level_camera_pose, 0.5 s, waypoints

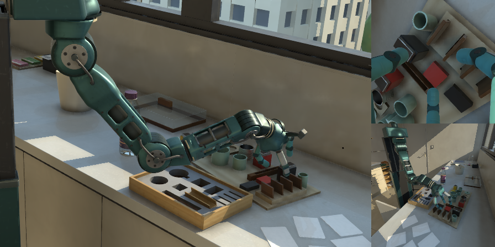R 334 691 1573, 38 85 35, -63 52 -57, 70, tips 0 -44 153, 37 21 152, -37 21 153. Base. Camera 1663, 2 35 94, 100 -7 0
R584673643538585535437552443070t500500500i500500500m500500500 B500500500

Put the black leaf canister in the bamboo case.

R597673664537589528429546446040t500511499i490494499m511494498
